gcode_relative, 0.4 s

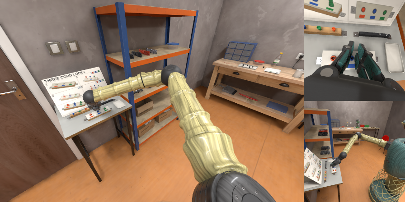R 939 -142 62, 64 -11 -76, -17 -99 0, 14. Camera 120 -54 606, 65 -50 -57, -61 -79 0

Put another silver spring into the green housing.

G91 G1 X3.0 Y-4.4 Z7.4
